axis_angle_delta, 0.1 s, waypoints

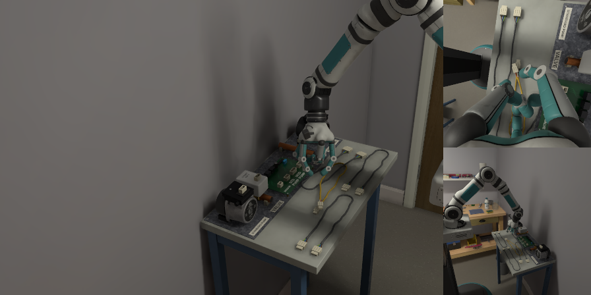R 520 74 128, -20 42 -89, 65 -62 -44, 39, tips 0 28 100, 19 -6 147, 16 22 108, -16 22 108, -19 -6 146. Base. Camera -16 1241 1010, 52 -68 -52, -82 -56 -9

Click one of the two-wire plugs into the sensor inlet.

position: 0.1 -0.1 -0.9; rotation: -0.04 0.37 -0.93 5.2; thumb: 0.0 0.0 0.0; index: 0.0 0.0 -0.1; middle: 0.0 0.0 0.1; ring: 0.0 0.0 0.1; little: 0.0 0.0 0.0
base: 0.0 0.0 0.0
